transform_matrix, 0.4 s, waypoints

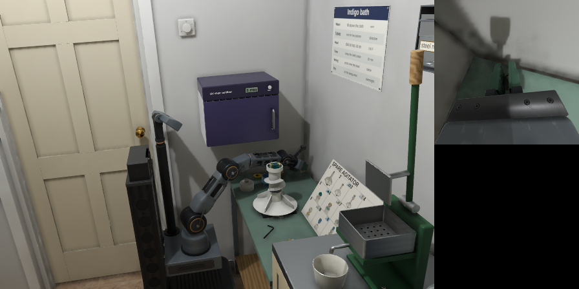R 736 219 68, 78 34 -53, 40 -92 1, 11. Base. Camera 8 -1577 963, 12 93 -36, 99 -15 -6
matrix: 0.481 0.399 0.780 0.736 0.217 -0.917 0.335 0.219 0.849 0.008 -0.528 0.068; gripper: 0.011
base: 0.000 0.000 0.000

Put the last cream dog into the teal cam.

matrix: 0.513 0.315 0.798 0.717 0.177 -0.949 0.261 0.131 0.840 0.008 -0.543 0.104; gripper: 0.006
